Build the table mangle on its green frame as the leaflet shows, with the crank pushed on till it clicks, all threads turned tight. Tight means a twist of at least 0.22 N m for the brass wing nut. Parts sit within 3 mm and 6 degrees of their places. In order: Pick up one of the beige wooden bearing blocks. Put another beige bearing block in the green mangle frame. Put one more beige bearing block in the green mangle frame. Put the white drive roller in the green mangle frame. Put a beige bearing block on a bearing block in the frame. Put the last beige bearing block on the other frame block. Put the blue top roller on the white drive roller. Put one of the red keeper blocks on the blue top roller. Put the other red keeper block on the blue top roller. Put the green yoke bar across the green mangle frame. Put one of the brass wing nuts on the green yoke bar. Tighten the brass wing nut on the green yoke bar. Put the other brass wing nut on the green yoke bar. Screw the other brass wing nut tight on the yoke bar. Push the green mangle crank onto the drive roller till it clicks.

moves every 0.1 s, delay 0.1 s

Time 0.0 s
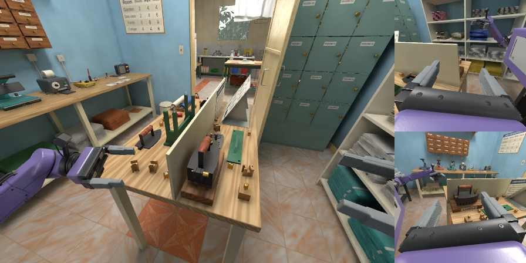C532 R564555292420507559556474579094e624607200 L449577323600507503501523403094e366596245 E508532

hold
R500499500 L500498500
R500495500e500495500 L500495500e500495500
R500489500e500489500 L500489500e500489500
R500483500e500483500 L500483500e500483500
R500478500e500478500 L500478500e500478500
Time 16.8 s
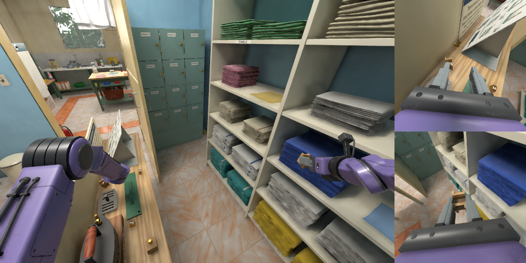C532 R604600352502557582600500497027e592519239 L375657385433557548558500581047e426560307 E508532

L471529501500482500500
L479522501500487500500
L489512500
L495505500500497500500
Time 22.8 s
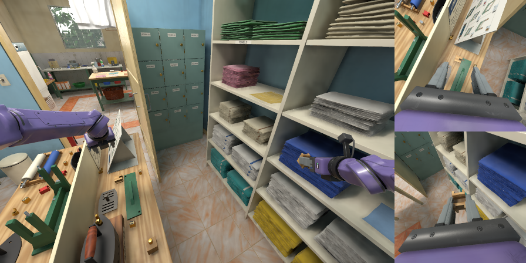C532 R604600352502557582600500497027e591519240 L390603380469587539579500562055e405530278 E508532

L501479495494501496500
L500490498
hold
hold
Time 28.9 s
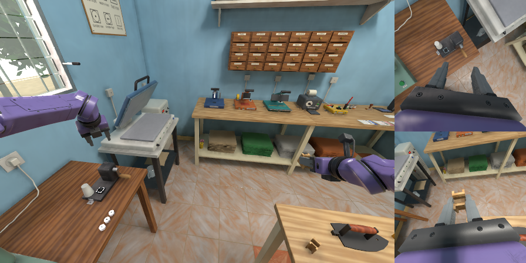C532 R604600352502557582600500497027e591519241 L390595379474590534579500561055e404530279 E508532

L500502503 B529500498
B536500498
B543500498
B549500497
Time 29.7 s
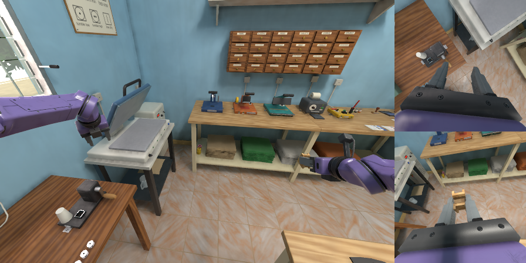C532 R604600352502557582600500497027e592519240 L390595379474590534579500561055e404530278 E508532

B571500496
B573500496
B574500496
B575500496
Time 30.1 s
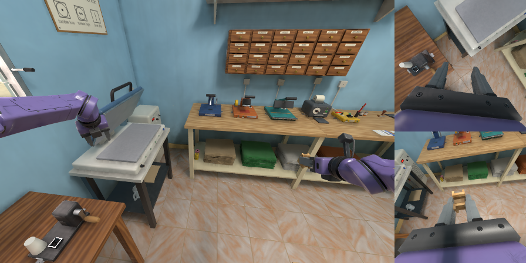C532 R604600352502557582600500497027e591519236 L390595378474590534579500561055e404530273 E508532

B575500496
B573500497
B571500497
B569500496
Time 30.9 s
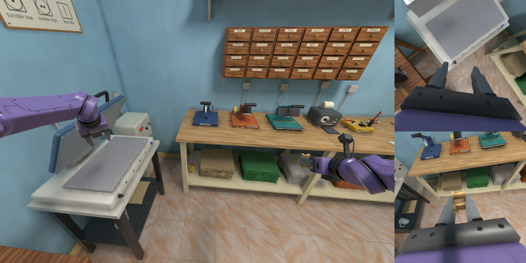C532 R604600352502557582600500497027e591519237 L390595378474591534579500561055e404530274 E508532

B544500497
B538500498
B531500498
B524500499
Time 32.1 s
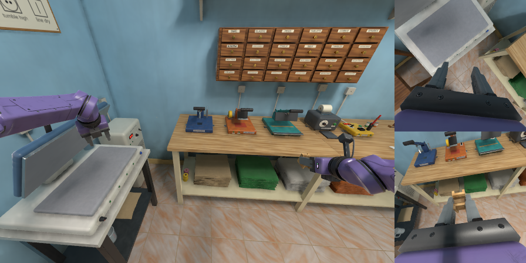C532 R604600352502557582600500497027e591519240 L390595378474590534579500561055e404530275 E508532

L502500501 B525499465
B528499460
R501500500 B532498454
R501501501 L501501502 B535498448
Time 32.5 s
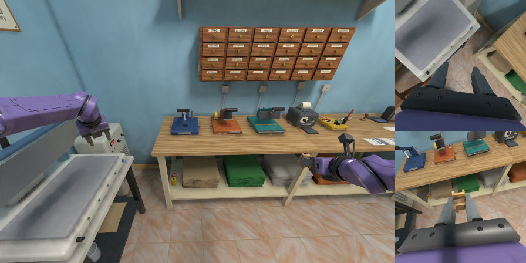C532 R604600352502557582600500497027e592519240 L391595379474590534579500561055e405530278 E508532

B538498445
L502500502 B541498441
B545497436
R501500499 L502499500 B548497431
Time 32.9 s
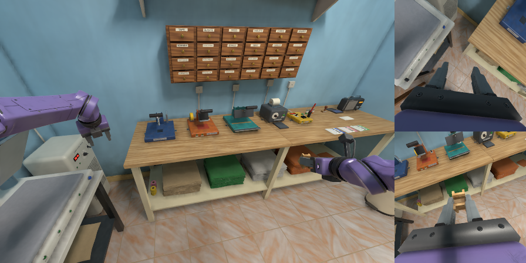C532 R604600352502557582600500497027e591519240 L391595379474590534579500561055e403530273 E508532

B550496428
B551496425
B554496422
R502500499 B556496421
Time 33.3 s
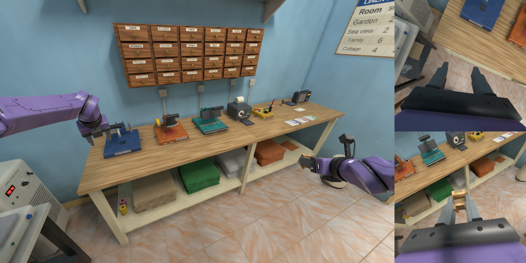C532 R604600352502557582600500497027e592519239 L391595379474591534579500561055e405530278 E508532

B557495417
B558495415
B560495415
B560495415
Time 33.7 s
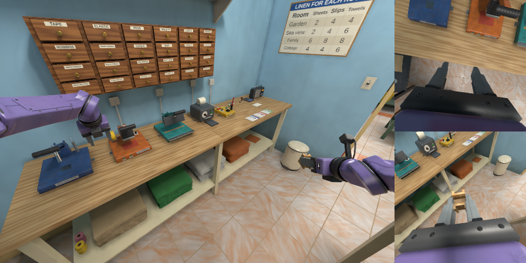C532 R605600352502557582600500497027e592519239 L391595379474591534579500561055e405530278 E508532

B560494412
B561494412
B561494414
B560495415
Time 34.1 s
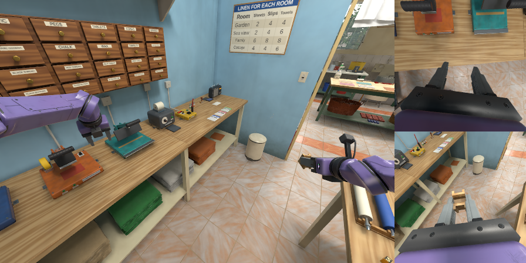C532 R604600352502557582600500497027e592519239 L391595379474591534579500561055e405530278 E508532

B559494415
L501499499 B558495416
B557495418
B556495422
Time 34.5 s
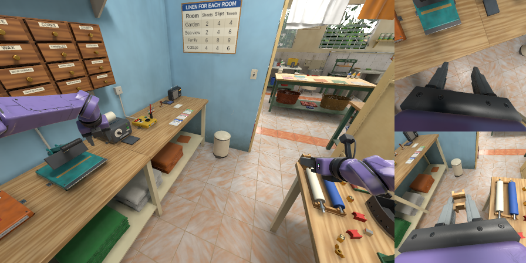C532 R604600351502557582600500497027e592519239 L391595379474591534579500561055e405530278 E508532

B554495423
B552495427
B549496431
B547496436
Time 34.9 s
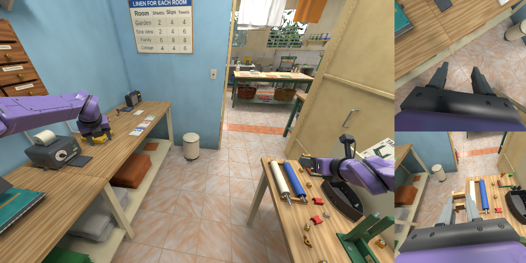C532 R604600351502557582600500497027e591519239 L391595379474591534579500561055e403530273 E508532

R500499499 B544496440
L499499498 B541497444
B538497451
L499499498 B535498456
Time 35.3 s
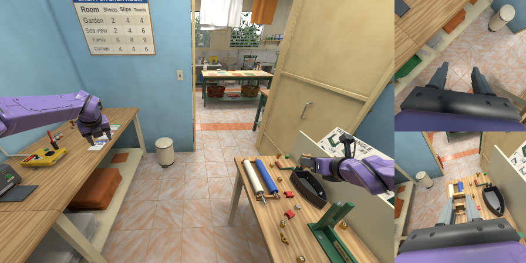C532 R604600352502557582600500497027e591519239 L391595379474591534579500561055e403530274 E508532

R499499499 B531498461
B527498466
L499499497 B524499471
B520499478
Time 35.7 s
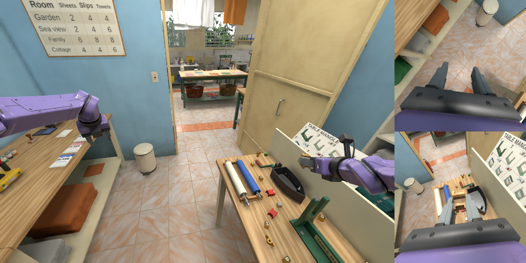C532 R604600352502557582600500497027e591519239 L391595379474590534579500561055e404530276 E508532

R499499499 B516499483
R498499500 L498500498 B512499486
L498499498 B508499490
R499499499 B504499495
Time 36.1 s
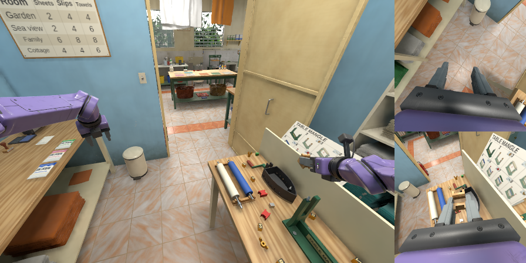C532 R604600352502557582600500497027e591519239 L390595378474591534579500561055e404530277 E508532

hold
hold
hold
hold
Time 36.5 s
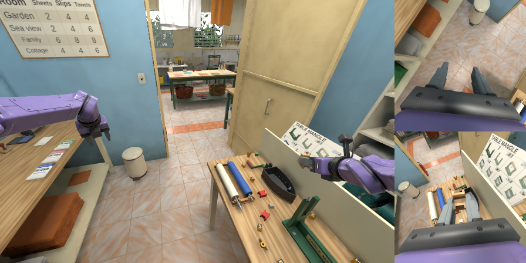C532 R604600352502557582600500497027e591519240 L390595378474590534579500561055e404530278 E508532

hold
hold
hold
hold
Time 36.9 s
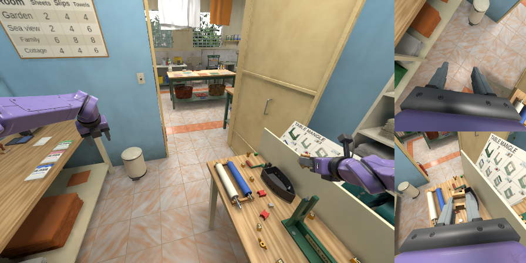C532 R604600352502557582600500497027e591519240 L390595378474590534579500561055e404530277 E508532

hold
hold
B500500500
B502500497
B505500490
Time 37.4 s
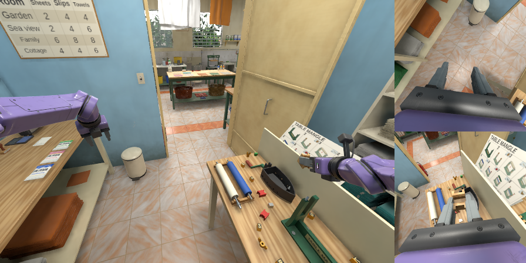C532 R604600352502557582600500497027e591519240 L390595378474590534579500561055e404530278 E508532

B511500480
R502501501 L502500502 B517500470
B522499462
L503501504 B527499455
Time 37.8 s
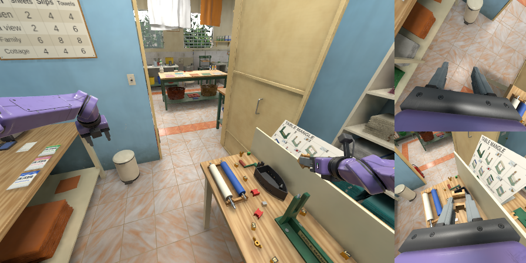C532 R604600352502557582600500497027e592519240 L391595379474590534579500561055e405530278 E508532

R502501501 B531499448
B535499441
R501500499 L501500500 B537498433
L502500500 B539498427
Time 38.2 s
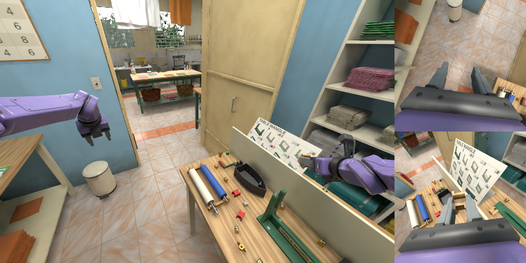C532 R604600352502557582600500497027e593519239 L391595379474590534579500561055e407530282 E508532

B541498424
L503499500 B542498422
B542498419
R501500499 L501499500 B541497420
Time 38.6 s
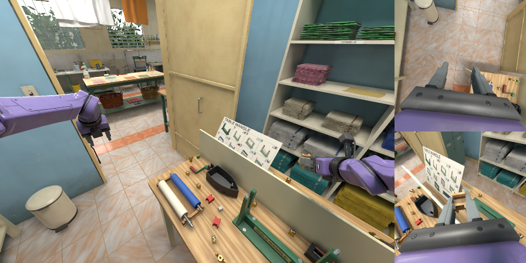C532 R604600352502557582600500497027e593519238 L391595379474591534579500561055e407530282 E508532

B540498422
B538498427
B535498432
B532498437
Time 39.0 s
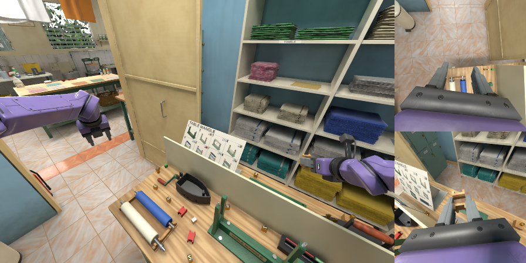C532 R604600351502557582600500497027e593519238 L391595379474591534579500561055e407530281 E508532

R499499499 L499499498 B528499446
B523499456
R498498499 L498499497 B517499465
B512499474
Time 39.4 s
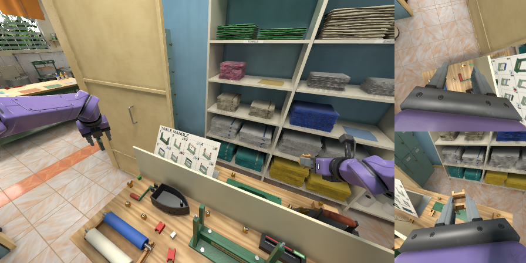C532 R604601352502557582600500497027e591519239 L391595378474591533579500561055e404530277 E508532

L498499497 B507500485
R498498499 L497499497 B502500492
B500500489
B500500478
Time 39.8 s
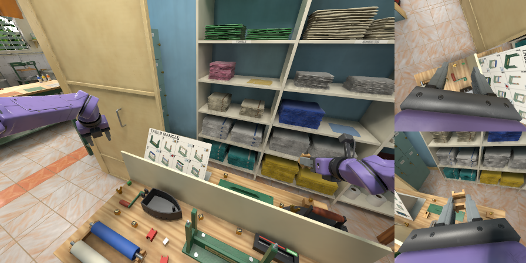C532 R604600352502557582600500497027e591519239 L390595378474590534579500561055e404530277 E508532

R501500499 L501500500 B500500466
L504500502 B500500457
B500500448
R502500499 B500500440
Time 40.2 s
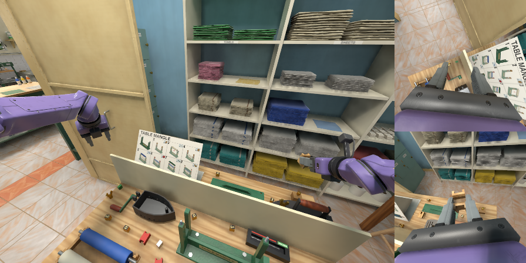C532 R604600352502557582600500497027e592519238 L391595379474591534579500561055e406530279 E508532

L501499499 B499500433
R500499498 B499500427
L501499499 B500500422
R502500499 B500500419
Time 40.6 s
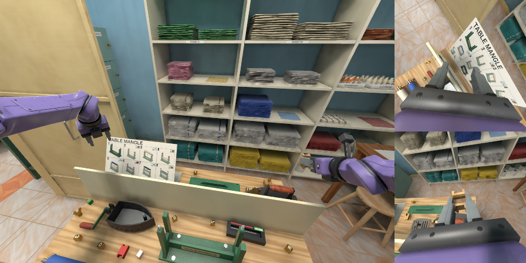C532 R604600352502557582600500497027e592519240 L391595379474590534579500561055e405530278 E508532

L502500501 B500500417
B500500417
B500500419
B499500422
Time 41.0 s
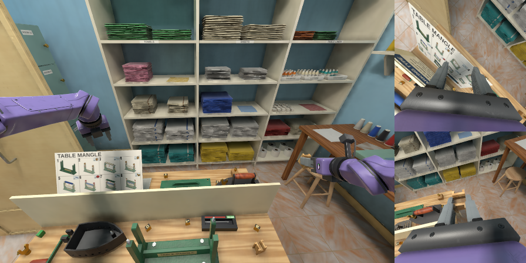C532 R604600352502557582600500497027e593520236 L391595379474591534579500561055e406530280 E508532

B499500426
B500499432
B500499440
R499500501 L499500500 B500499449
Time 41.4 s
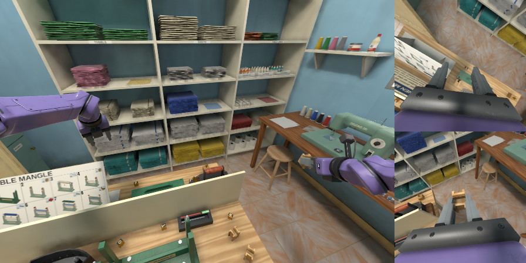C532 R604600352502557582600500497027e593520238 L391595379474590534579500561055e406530280 E508532

L498500500 B499499458
R498499500 B500499468
L497500498 B500499479
R498499500 B500499491
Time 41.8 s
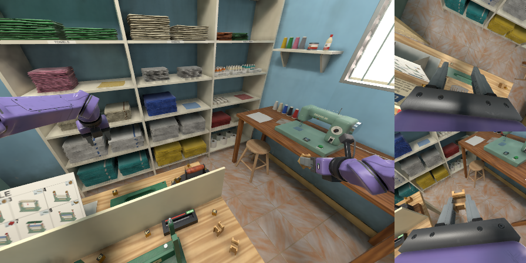C532 R604600352502557582600500497027e592519240 L391595379474590534579500561055e404530278 E508532

R498500502 L497501499
L498500500
hold
hold
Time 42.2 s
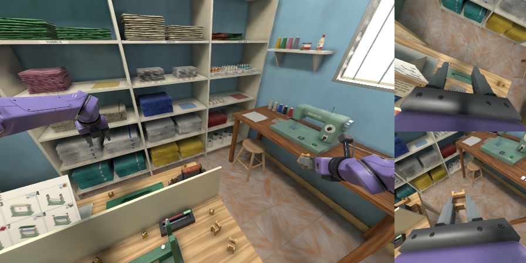C532 R604600352502557582600500497027e592519240 L390595378474590534579500561055e404530277 E508532

hold
B500500500 E501501
E513514
E535539
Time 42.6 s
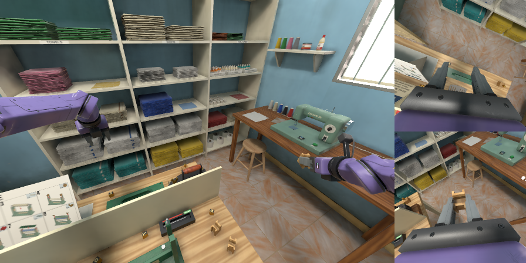C532 R604600352503557582600500497027e591519240 L391595379474590534579500561055e404530278 E508532

E558564
E568576
E557563
hold
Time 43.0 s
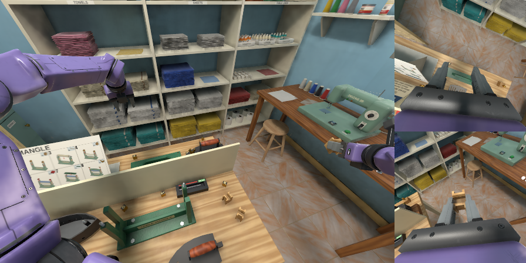C546 R630594327521557580597500475027e592513221 L427589401482590539591500542055e418524299 E521546

hold
hold
hold
hold
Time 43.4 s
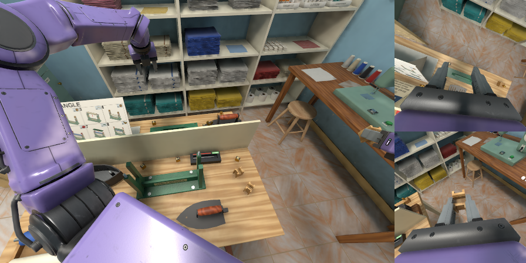C551 R638592317527557577594500467027e591511214 L442587407486590540594500534055e425522307 E526552

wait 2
L498512495496501499500
L497525489491502497500
L495540483486503496500
L494548479483503495500
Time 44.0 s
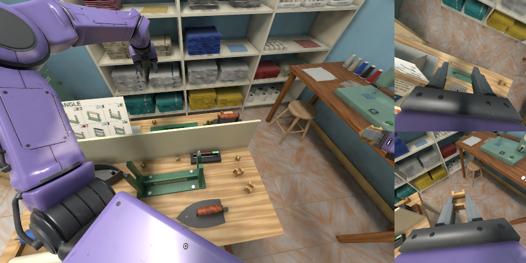C551 R638592317527557578594500467027e591511214 L442592405488593535595500532055e422524309 E526552

L494553477481504494500
L494554476480504493500
L494553476480504494500
L494553475480504494500
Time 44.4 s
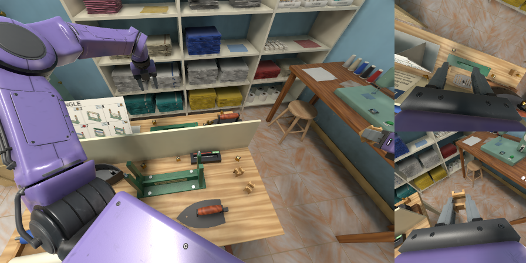C551 R638592317527557577594500467027e591511214 L440610397496599514596500528055e419532314 E526552

L493553475480504495500e500527518
L493553475480504495500e502529519
L493552476480504495500e505531519
L493552476480504495500
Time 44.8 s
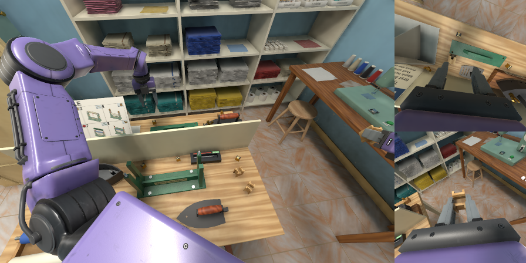C551 R638592317527557578594500467027e591511214 L438628389501599490597501523055e419542320 E526552

L493551476480504495500
L493551475480503495500
L493549476481503496500
L493547477482503496500
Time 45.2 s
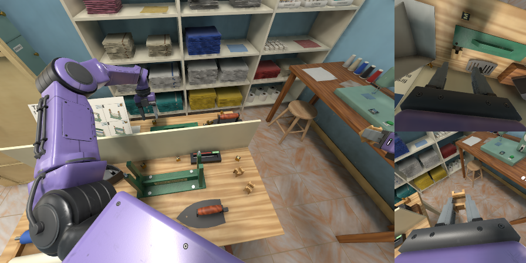C551 R638592317527557577594500467027e591511214 L435646380506594466598501519055e422556327 E526552

L495537483486503497500
L497526488491502498500
L499513494
hold
